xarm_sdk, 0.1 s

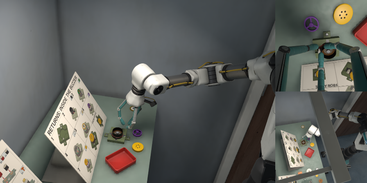R 581 -188 874, 18 0 -98, 45 89 9, 18, tips 0 -15 199, 13 8 200, -13 8 200. Base. Camera 307 753 1749, 20 -80 -57, -95 -30 8
arm.set_servo_cartesian([581.4, -188.2, 873.5, 175.0, 9.2, 152.3])
arm.set_gripper_position(85)
arm.move_thumb(0.0, -14.9, 198.9)
arm.move_index(13.3, 7.7, 200.0)
arm.move_middle(-13.3, 7.6, 199.5)
base.move(0.0, 0.0, 0.0)

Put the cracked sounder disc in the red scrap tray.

arm.set_servo_cartesian([614.2, -165.6, 870.6, 178.5, 2.9, 153.1])
arm.move_thumb(0.0, -14.1, 199.0)
arm.move_index(12.6, 7.1, 199.8)
arm.move_middle(-12.8, 7.2, 199.4)
base.move(-0.1, 0.1, 0.0)
